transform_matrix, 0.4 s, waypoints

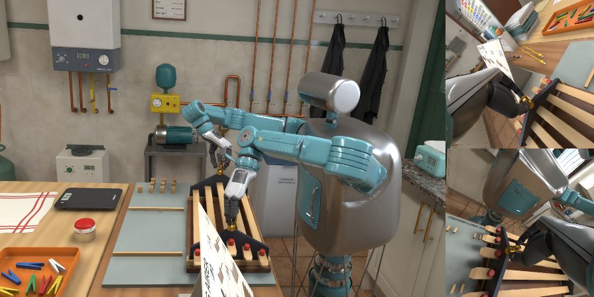R 467 -95 1031, -1 2 -100, -87 49 2, 10, tips 15 29 124, 15 64 125, 7 44 74. L 500 304 1030, 1 0 -100, -46 -89 0, 6, tips 16 -32 123, 16 -61 124, 7 -44 73. Base. Camera 699 1168 1516, -18 -93 -31, -98 17 6
right matrix: -0.493 -0.870 -0.009 0.467 -0.870 0.492 0.020 -0.095 -0.013 0.017 -1.000 1.031; gripper: 0.010; thumb: 0.015 0.029 0.124; index: 0.015 0.064 0.125; middle: 0.007 0.044 0.074
left matrix: 0.886 -0.463 0.009 0.500 -0.463 -0.886 -0.003 0.304 0.009 -0.001 -1.000 1.030; gripper: 0.006; thumb: 0.016 -0.032 0.123; index: 0.016 -0.061 0.124; middle: 0.007 -0.044 0.073
base: 0.000 0.000 0.000

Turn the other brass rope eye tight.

right matrix: -0.485 -0.874 -0.004 0.466 -0.874 0.485 0.007 -0.096 -0.004 0.006 -1.000 1.031; gripper: 0.004; thumb: 0.015 0.034 0.124; index: 0.016 0.059 0.125; middle: 0.006 0.044 0.074
left matrix: 0.892 -0.451 0.005 0.499 -0.451 -0.892 -0.002 0.303 0.006 -0.001 -1.000 1.031; gripper: 0.000; thumb: 0.016 -0.040 0.121; index: 0.017 -0.053 0.123; middle: 0.007 -0.044 0.074
